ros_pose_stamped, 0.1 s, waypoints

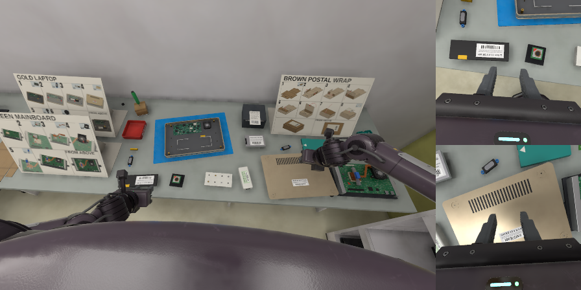R 491 -329 136, 34 -3 -94, -10 -100 0, 40. L 315 302 138, 56 5 -83, 9 -100 0, 40. Base. Camera 122 6 813, 52 5 -85, 9 -100 0
right_pose: {position: {x: 0.4911, y: -0.3292, z: 0.1360}, orientation: {x: 0.984, y: -0.048, z: 0.172, w: 0.009}}
right_gripper: {position: 0.0405}
left_pose: {position: {x: 0.3150, y: 0.3024, z: 0.1382}, orientation: {x: -0.954, y: -0.045, z: -0.295, w: 0.015}}
left_gripper: {position: 0.0396}
base: {forward: 0.0000, left: 0.0000, turn_left: 0.000}

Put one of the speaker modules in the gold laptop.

right_pose: {position: {x: 0.4907, y: -0.3302, z: 0.1345}, orientation: {x: 0.984, y: -0.049, z: 0.174, w: 0.006}}
left_pose: {position: {x: 0.3149, y: 0.3010, z: 0.1374}, orientation: {x: -0.953, y: -0.043, z: -0.299, w: 0.008}}
base: {forward: 0.0214, left: 0.0149, turn_left: 0.007}
